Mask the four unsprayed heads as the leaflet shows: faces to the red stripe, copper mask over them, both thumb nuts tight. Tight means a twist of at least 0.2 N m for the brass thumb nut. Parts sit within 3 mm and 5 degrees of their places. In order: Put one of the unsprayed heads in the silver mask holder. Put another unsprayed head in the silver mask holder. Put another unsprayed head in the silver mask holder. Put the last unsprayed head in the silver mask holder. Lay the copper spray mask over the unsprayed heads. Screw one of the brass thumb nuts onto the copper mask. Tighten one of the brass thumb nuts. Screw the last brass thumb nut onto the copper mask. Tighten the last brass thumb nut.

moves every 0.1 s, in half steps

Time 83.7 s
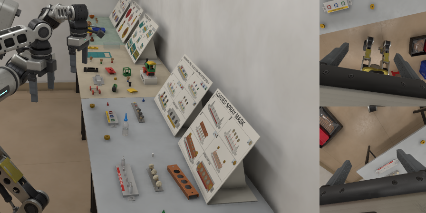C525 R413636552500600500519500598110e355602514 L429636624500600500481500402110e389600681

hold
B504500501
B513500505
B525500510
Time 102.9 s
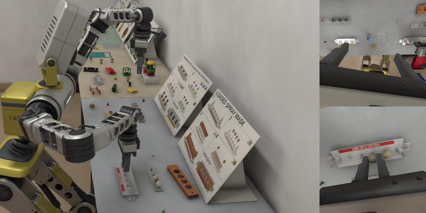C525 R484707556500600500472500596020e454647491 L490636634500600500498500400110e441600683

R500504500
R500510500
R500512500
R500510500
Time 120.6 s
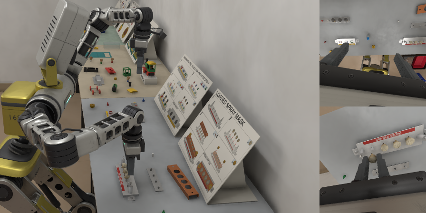C525 R488700539501600500477500597020e443647483 L490636634500600500498500400110e441599683

R493538499500486500500
R499538498
R500526500
R501512502
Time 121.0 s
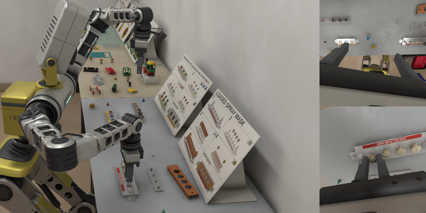C525 R488707539501600500474500597020e443650482 L490636634500600500498500400110e441599683

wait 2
R500500500
hold
R500502500
R500504500501502502500
R500510500
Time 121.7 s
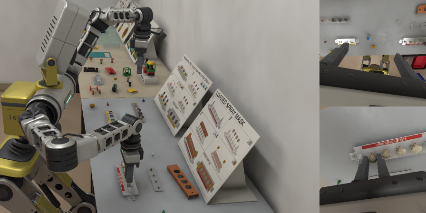C525 R488708539500600500475500597020e443650482 L490636634500600500498500400110e441599683

R500512500
R500510500
R500508500
hold
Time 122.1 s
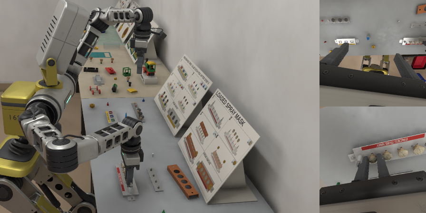C525 R488710539500600500475500597020e444651482 L490636634500600500498500400110e441599683

hold
R500500500498500501510
R500500500498500501504
hold
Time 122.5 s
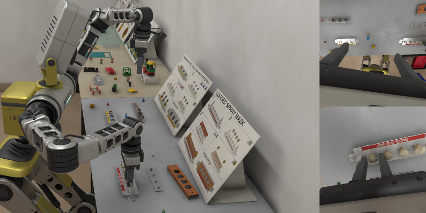C525 R488710539500600500475500597024e444651483 L490636634500600500498500400110e441599683

hold
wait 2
R500492500
R500480500500500500530
R500464500
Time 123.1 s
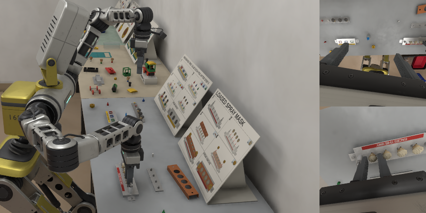C525 R488708539499600500475500597028e444650483 L490636634500600500498500400110e441599683

R503456501502502499500
R519462497498514496500
R537476502497530499500e523478520
R562494516498552501500
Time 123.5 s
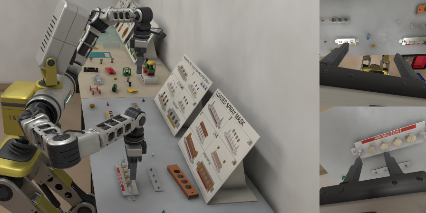C525 R490701540500600501482499598054e446647485 L490636634500600500498500400110e441599683

R587500526500570500500
R599502528500582500500
R605500530499588498500
R608500533499590498500e565490577
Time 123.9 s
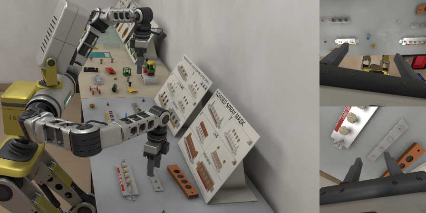C525 R512701546499600500545500589054e460645497 L490636634500600500498500400110e441600683

R607502531499590498500e564492587
R598500527499582498500
R583502523501568497500
R555508515501546497500
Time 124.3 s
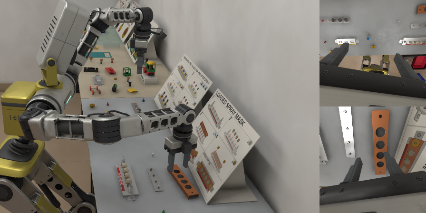C525 R534701553499600500588501547054e472645516 L490636634500600500498500400110e441600683

R529516508499524498500
R513524503499510498500
R504526500
R500518500
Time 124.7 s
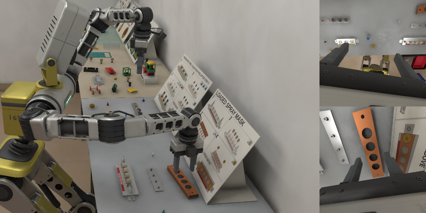C525 R538705554500600500593500537054e474647520 L490636634500600500498500400110e441600683

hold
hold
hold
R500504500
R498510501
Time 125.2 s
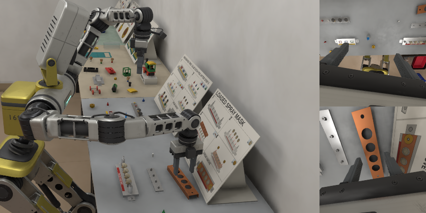C525 R538707554500600500593500537054e474648519 L490636634500600500498500400110e441600683

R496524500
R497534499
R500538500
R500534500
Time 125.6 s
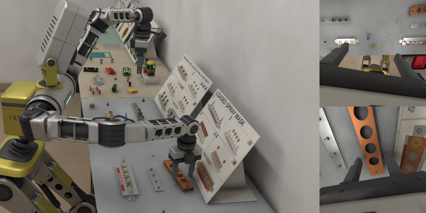C525 R537713554500600500593500537054e474651519 L490636634500600500498500400110e441600683

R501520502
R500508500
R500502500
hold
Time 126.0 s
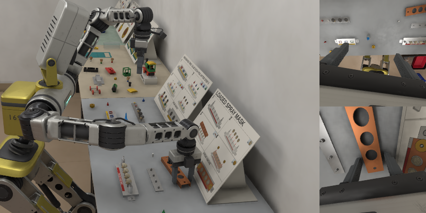C525 R537716554500600500593500537054e475652519 L490636634500600500498500400110e441600683

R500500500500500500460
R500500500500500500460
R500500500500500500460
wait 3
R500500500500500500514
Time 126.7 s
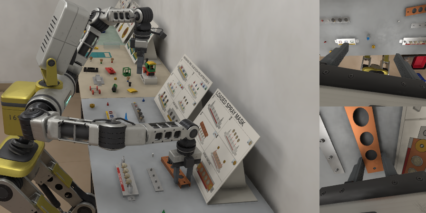C525 R537716554500600500593500537040e475652519 L490636634500600500498500400110e441600683

hold
hold
hold
R499500503
R498500505
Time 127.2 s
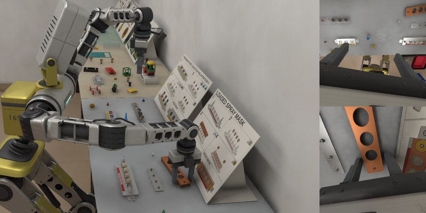C525 R537716554500600500593500537054e475652519 L490636634500600500498500400110e441600683

R493500517
R488500533
R483500547
R480500553
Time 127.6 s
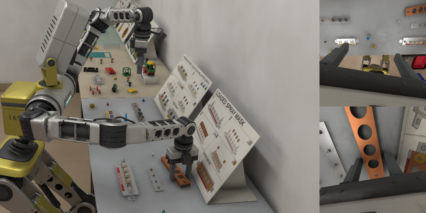C525 R534716561500600500593500537054e475652520 L490636634500600500498500400110e441600683

R480500548
R485500537
R491500522
hold
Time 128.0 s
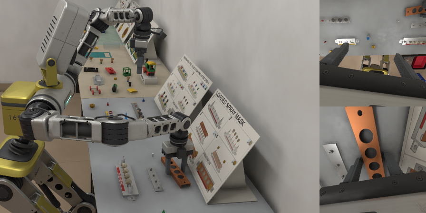C525 R531716569500600500593500537054e476651523 L490636634500600500498500400110e441600683

hold
R500500500501500502460
R500500500501500502460
R500500500500500500460
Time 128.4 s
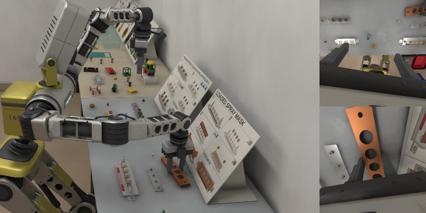C525 R531716569500600500593500537040e476651523 L490636634500600500498500400110e441600683

R500500500500500500490
R500500500500500500490
R500500500500500500490
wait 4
R500492500
R500482500
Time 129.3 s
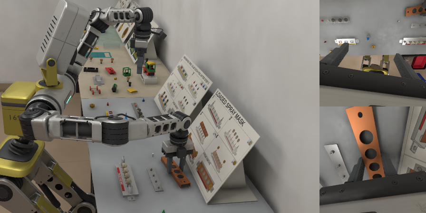C525 R531715569500600500593500537040e476651523 L490636634500600500498500400110e441600683

R498458501
R495436498e492462497
R478430496500502500500
R455440491500504500500
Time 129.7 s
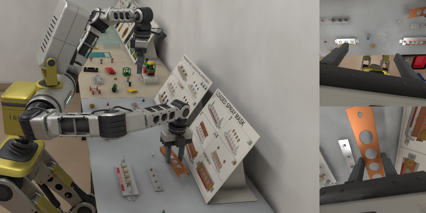C525 R529704569500600500593500537040e474644522 L490636634500600500498500400110e441600683

R427464488500506500500
R404484483500508500500
R394496480500508500500
R391498479501508502500
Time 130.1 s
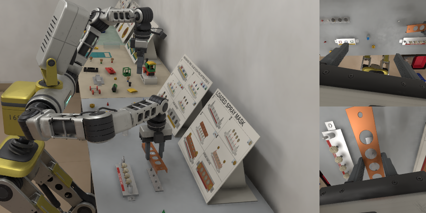C525 R506699564501600500595499531040e466639507 L490636634500600500498500400110e441600683

R389498480501510502500e451488442
R392498481499510503500e452488450
R409500483499508503500e460494460
R433502487501506502500
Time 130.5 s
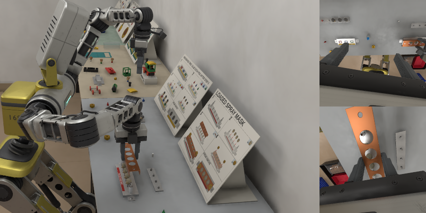C525 R485699560500600500597500525040e456638496 L490636634500600500498500400110e441600683

R461500493
R484500499
R496506500
R498510501
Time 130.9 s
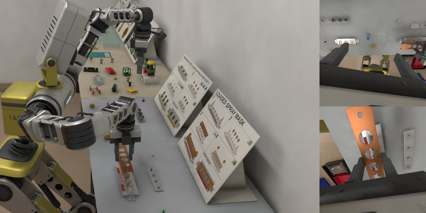C525 R481700560500600500597500524040e453638493 L490636634500600500498500400110e441600683

R500506500
hold
hold
R502498495
R505498488
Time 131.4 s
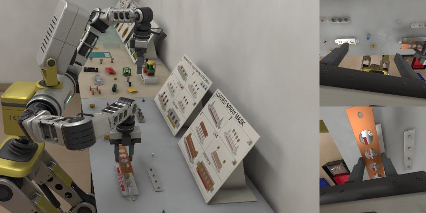C525 R481701559500600500597500524040e453639493 L490636634500600500498500400110e441600683

R512500476
R517502467
R514508470
R512514479
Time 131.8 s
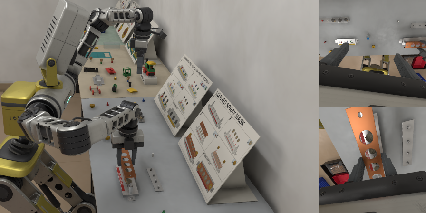C525 R484702553500600501597500524040e450641490 L490636634500600500498500400110e441600683

R505524488
R501530497
R500530500
R500526500
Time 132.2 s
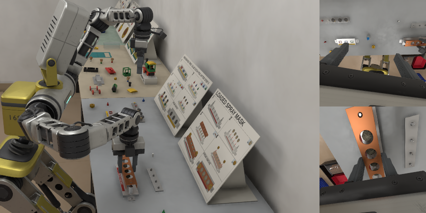C525 R485708552500600500597500524040e451644489 L490636634500600500498500400110e441600683

R500518500
R500508500
R500502500
hold
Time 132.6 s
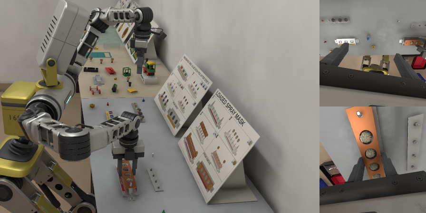C525 R485711552500600500597500524040e451645489 L490636634500600500498500400110e441600683

hold
R500500500500500500512
hold
hold
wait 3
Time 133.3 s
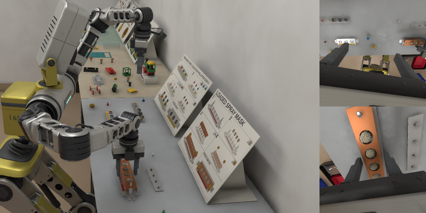C525 R485711552500600500597500524052e451645489 L490636634500600500498500400110e441600683

R500490500
R500480500498500501488
R500464500e494476501
R498454505500498500500
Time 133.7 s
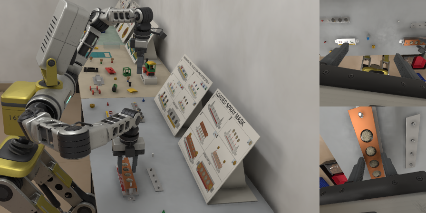C525 R485706552500600500597500524040e451642489 L490636634500600500498500400110e441600683

R493464517500490500500
R488482533500480500500
R479494560500464500500
R472498586500448500500
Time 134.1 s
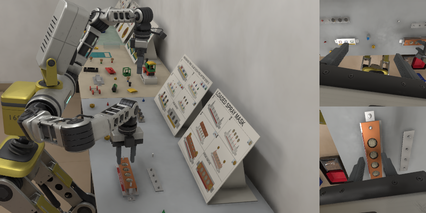C525 R482701559500600500592500539040e454639494 L490636634500600500498500400110e441600683

R465500600500440500500
R463500604500438500500e557480581
R464500606500436500500
R462500607503436501500
